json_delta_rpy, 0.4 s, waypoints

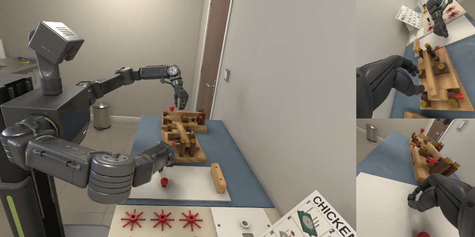R 464 9 894, -18 12 -98, 40 91 4, 6, tips 13 26 104, 14 51 105, 5 38 53, -8 35 47, -18 35 43. L 544 331 1072, 0 0 -100, -50 87 0, 30, tips 13 -18 104, 20 -60 105, 5 -61 106, -8 -34 56, -18 -32 50. Base. Camera 443 -716 1469, 9 91 -41, 99 -6 10

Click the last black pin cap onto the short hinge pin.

{"right": {"position": {"x": 0.3, "y": 9.3, "z": 0.6}, "rotation": {"roll": 9.4, "pitch": 24.3, "yaw": -1.4}, "grip": 0.00, "thumb": {"thumb_x": 0.9, "thumb_y": 10.5, "thumb_z": -2.9}, "index": {"index_x": 1.3, "index_y": -10.2, "index_z": -3.2}, "middle": {"middle_x": 0.0, "middle_y": 0.0, "middle_z": -0.1}, "ring": {"ring_x": 0.0, "ring_y": 0.1, "ring_z": -0.2}, "little": {"little_x": 0.2, "little_y": 0.1, "little_z": 0.1}}, "left": {"position": {"x": -0.2, "y": 0.0, "z": 0.0}, "thumb": {"thumb_x": 0.1, "thumb_y": 0.1, "thumb_z": 0.2}, "index": {"index_x": 0.0, "index_y": 0.7, "index_z": 0.0}, "middle": {"middle_x": -0.5, "middle_y": 0.0, "middle_z": -0.1}, "ring": {"ring_x": 0.0, "ring_y": 0.0, "ring_z": -0.6}, "little": {"little_x": 0.2, "little_y": 0.1, "little_z": 0.1}}}
